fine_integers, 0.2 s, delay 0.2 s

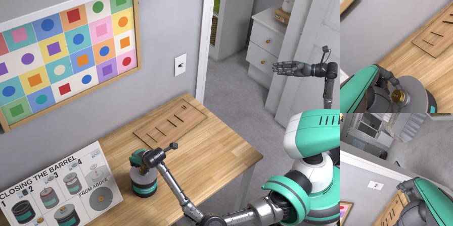R 448 -291 315, 50 86 -1, 79 -47 -39, 96, tips 15 -12 123, 21 106 124, 4 106 125, -13 107 122, -28 104 102. L 583 475 149, 1 0 -100, -99 16 -1, 9, tips 7 -29 124, 22 -61 125, 7 -45 69, -10 -41 62, -21 -41 56. Base. Camera -101 1040 1394, 48 -50 -72, -71 -70 1
44825,-29139,31531,-16606,-5515,-12953,9600,1493,-1202,12307,2112,10565,12424,394,10633,12532,-1255,10668,12163,-2814,10436,10223,58261,47483,14901,-20360,23881,-145,900,709,-2891,12429,2218,-6117,12457,682,-4465,6882,-1015,-4121,6225,-2140,-4072,5581,0,0,0

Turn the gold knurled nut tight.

44887,-29115,31509,-16609,-5515,-12950,9600,1492,-1200,12307,2112,10562,12425,393,10631,12533,-1256,10666,12164,-2814,10434,10224,58363,47509,14843,-20346,23893,-151,74,-84,-3343,12424,3003,-5842,12532,675,-4475,6817,-1023,-4121,6196,-2138,-4075,5536,4,0,-1
